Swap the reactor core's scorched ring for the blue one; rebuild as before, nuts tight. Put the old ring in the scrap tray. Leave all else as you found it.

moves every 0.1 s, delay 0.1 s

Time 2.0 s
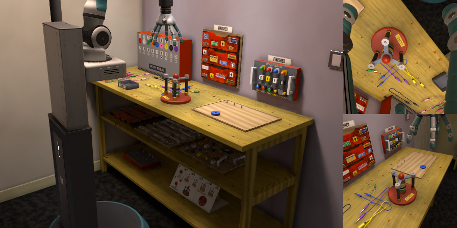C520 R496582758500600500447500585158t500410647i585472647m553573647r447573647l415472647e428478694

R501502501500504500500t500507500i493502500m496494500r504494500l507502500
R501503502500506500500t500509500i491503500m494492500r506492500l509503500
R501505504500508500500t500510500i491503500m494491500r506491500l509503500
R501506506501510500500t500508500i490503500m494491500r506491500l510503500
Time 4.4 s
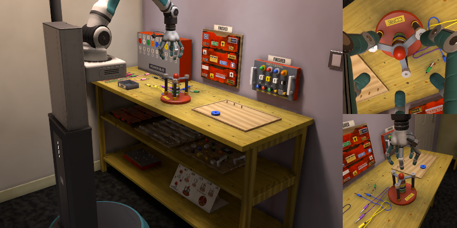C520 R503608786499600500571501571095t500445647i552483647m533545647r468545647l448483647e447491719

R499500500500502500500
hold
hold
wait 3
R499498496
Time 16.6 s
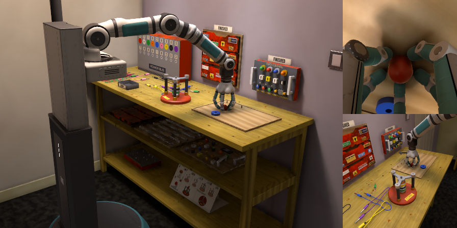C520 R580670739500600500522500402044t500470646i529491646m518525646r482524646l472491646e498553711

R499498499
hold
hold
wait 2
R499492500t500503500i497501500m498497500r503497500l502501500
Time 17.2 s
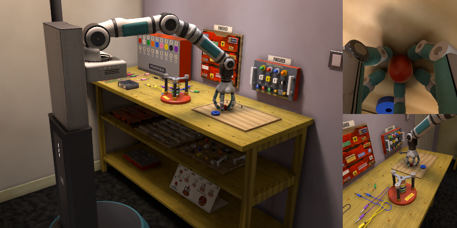C520 R580670739500600500522500402046t500469647i530490647m518525646r481525647l471491646e498552711

R499484500t500502499i497501499m499498499r502498499
R499476499500501500500t500507497i490503496m494492496r507492496l509503497
R499471499500503500500t500502500i498501500m499499500r501499500l501500500
R497461502500506500500t500501500i498501500m499499500r501498499l502500499
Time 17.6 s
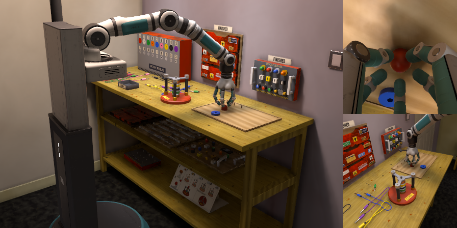C520 R580663739500600500520500402035t500474645i524492645m515520644r486520645l475492645e498548710

R493452506500510500500t500505498i492503497m495493497r505493496l509502496
R486446514500514500500t500498501i501499501m501502501r499501501l498499501
R478447522500517501500t500503499i495501498m497496498r503496499l504501499
R470454531500518501500t500497502i505498503m503504503r497505503l495499503
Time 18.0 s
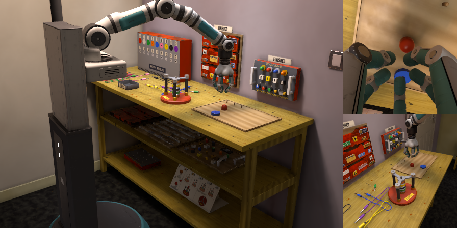C520 R576643744501600500504500400031t500475645i521493645m513519644r487518644l478493644e493533711

R464463537500518500500i504499502
R460473541500517500500r497504502
R457481544500516501500
R455488545500515501500
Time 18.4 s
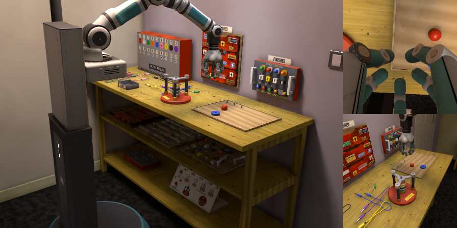C520 R561629760501600500478500402036t500474646i525492647m515521647r485521646l475492646e482518716

R455492546500514500500
R455496546500514500500
R457498545501513501500
R461500540501512501500
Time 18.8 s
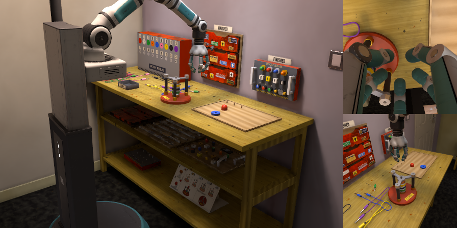C520 R542626781501600499458500409037t500474646i525492647m515521647r485521646l475492646e473513725

R467499533500510500500
R476499523500507500500
R485499514501504500500
R493499505
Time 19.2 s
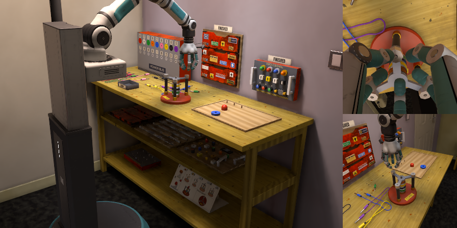C520 R529626794500600499447500415037t500474646i525492647m515521647r484521646l475492646e466512731

hold
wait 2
R500499499
R500500499
R500505499
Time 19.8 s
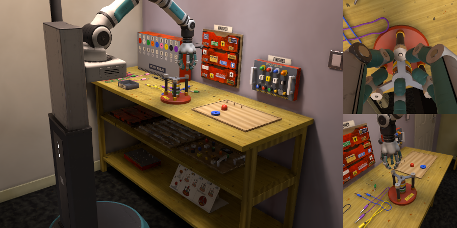C520 R528626795500600500446500416037t500474646i525492647m515521647r484521646l475492646e466512732

R500512499
R500518498
R499521498
R499518498
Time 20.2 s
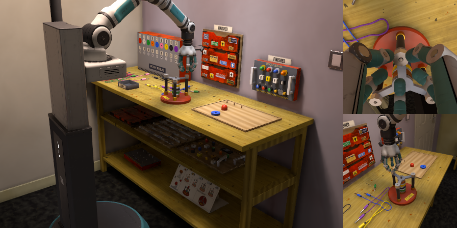C520 R528631795500600500446500416037t500474646i525492647m515521647r484521646l475492646e467515733

R499513499
R500506499
hold
hold
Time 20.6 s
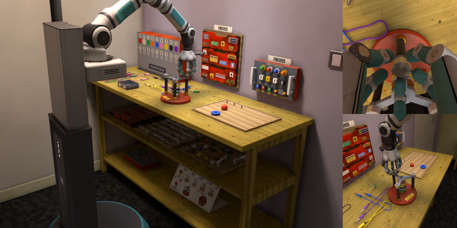C520 R528637795500600500446500416037t500474646i525492647m515521647r484521646l475492646e468518735

hold
hold
hold
R500499498
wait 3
Rt500503500i497501500m498497500r502497500l503501500
Rt500505500i495502500m497496500r503496500l504501500
Rm497496500r503496500l504501500
Rt500505500i495502500m497495500r503496500l505501500
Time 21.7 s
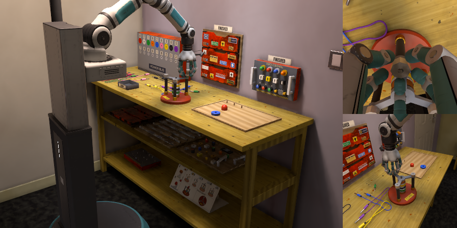C520 R528638795500600500446500416032t500476646i523493647m514520647r486520647l477493646e468518735

R500499498500499500500t500504500i495502500m497495500r503496500l505501500
R500499498500497500500t500505500i499500500m499499500r502498500l505501500
R500499498500487500500t500499500i500500499m500500499r500500499l505502500
R499499498500476500500t500504497i492502496m495493496r505494496l505502497
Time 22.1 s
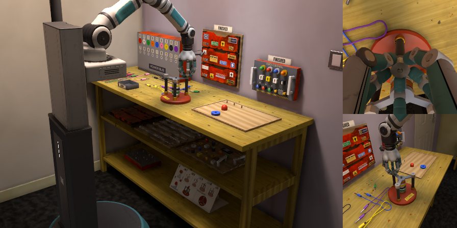C520 R528637795500600500448500415025t500480647i520494648m512517648r487517648l481493647e468518734

R499499498500470500500t500510494i484505491m490485491r510487491l513505492
R500499498500471500500t500513494i482506491m489484491r512486491l515506491
R500498498500482500500m490485491
R500498499500493500500t500512494r512487491l515506491
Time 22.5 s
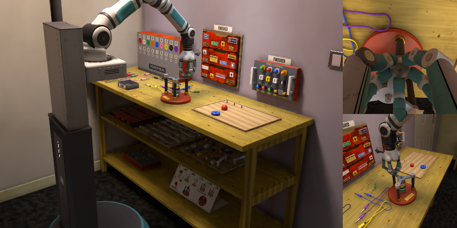C520 R528638795500600500484500401022t500481646i518493646m511516647r488515646l482494646e468518734

Ri483507491m490484490
Ri483507490r513486490l516505490
R499499498500499500500t500512493m490484489
R499499498500489500500
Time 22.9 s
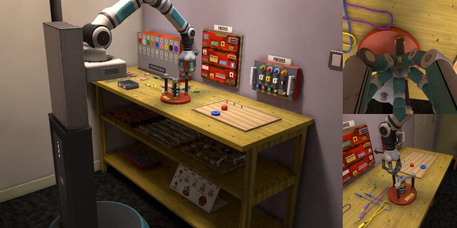C520 R528638795500600500490500400022t500481646i518494647m511516647r488515646l482494646e468518735

R500498498500476500500
R500498498500462500500
R500498498500452501500t500513493i482508489m489483489r514485489l517506489
R500498498500448501500t500514492i481508488m489482488l518506488
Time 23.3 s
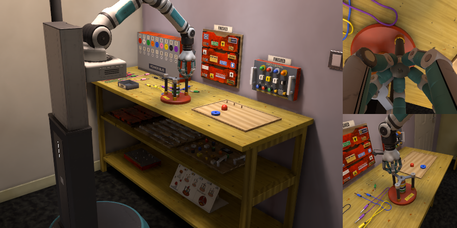C520 R528638795501600500523499403022t500481646i518493647m511515647r488515646l482494646e468518735

R500498499501447500500
R500498499501446500500t500514493l518506489
R500498499500446500500i482509489
R500498499500446500500
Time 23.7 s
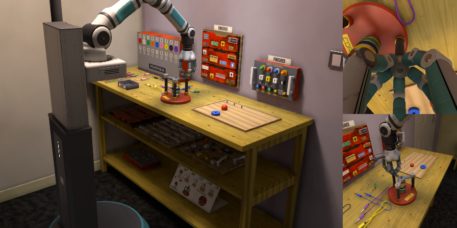C520 R528638795500600500585500447022t500481646i518494647m511515647r488515646l482494646e468517734

R500498499500446500500
R500498499500447500500
R500498499500447500500
R500498499500446500500
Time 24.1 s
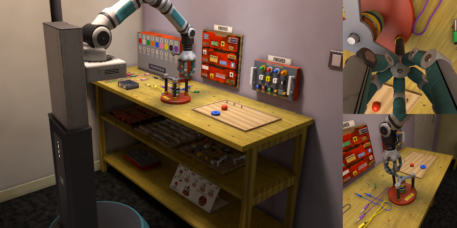C520 R528638795500600500597500522022t500481646i518494647m511515647r488515646l482494646e468518734

R500498499500446500500
R500498499500446500500
R500498499500446500500
R499498499500446500500
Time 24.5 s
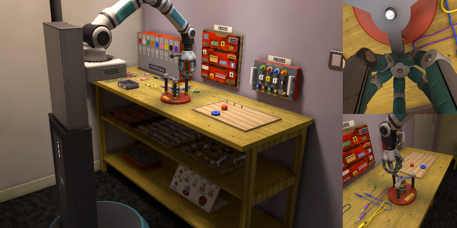C520 R528637795500600500553500585022t500481646i518494647m511515647r488515646l482494646e469518734

R499498499500447500500
R499498499500447499500t500514492r515486489l518505489
R499498499500446499500
R499498499500446500500
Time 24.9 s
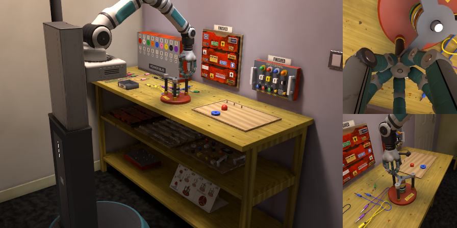C520 R528637795500600500477500597022t500481646i518494647m511515647r488515646l483494646e468518734

R499498499500446500500
R499498499500446500500
R499498499500446500500
R499498499500447500500
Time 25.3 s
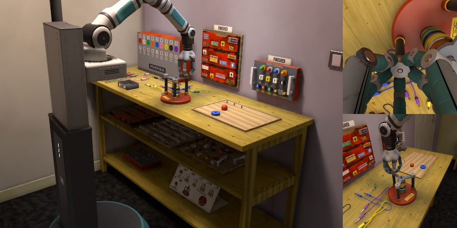C520 R528637795500600500414500552022t500481646i518494647m511515647r488515646l483494646e468518735

R499498499500447500500
R499498499501447500500
R499498498501454500500i482510489
R499498498500465500500
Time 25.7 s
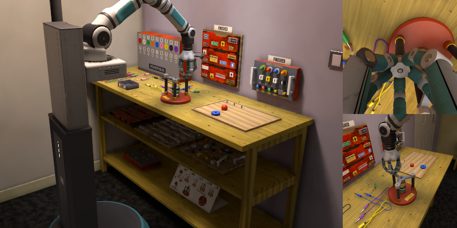C520 R528637795500600500403500476022t500481646i518494647m511515647r488516646l483494646e468518735

R499498498500480500500
hold
hold
Rt500512494i484508491m491485491r513488491l516504491
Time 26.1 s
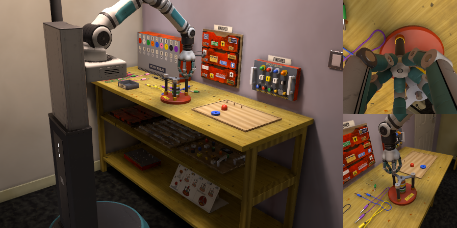C520 R528637795500600500416500446022t500481646i518494647m511515647r488516646l483494646e468518734

Rt500505498i493504497m496493497r506495497l507502497
Rt500499500i500501500m499500500r499500500l499500500
R499498498500503500500i501500500m500500499
R499498499500513500500t500500499m500501499r500501499
R500498499500525500500t500500499i501500499m501501499r500501499l500500499
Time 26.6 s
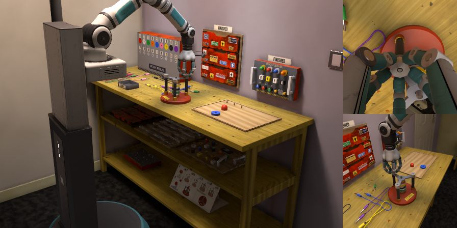C520 R528637795500600500414500449026t500479647i520492648m512516647r487516647l481494647e468517734

R500499498501539500500t500499499i502500499m501502500r499502500l498499499
R500499498501548500500t500494500i506499499m504505500r497505500l494498500
R500499499500553500500i506499499l493497500
R500499499500554500500i504499500
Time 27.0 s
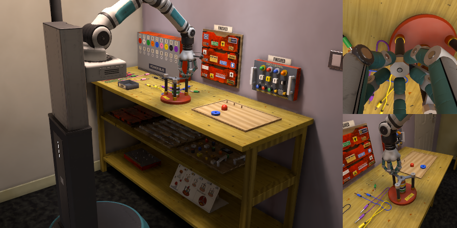C520 R528637795500600500400500506033t500476646i523492646m514520647r485519646l477493646e468517734

R499499499500554500500l498499500
R499499498500553500500
R500498498500553500500l501501501
R500499498500554500500
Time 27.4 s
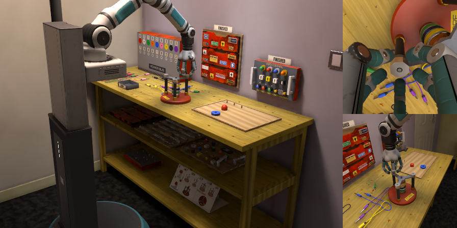C520 R528637795500600500434500575038t500473646i526491647m516522647r484522646l474491646e468517734

R500499499500554500500i500501500
R499499499500554500500
R499499499500554500500
R500499498500553500500
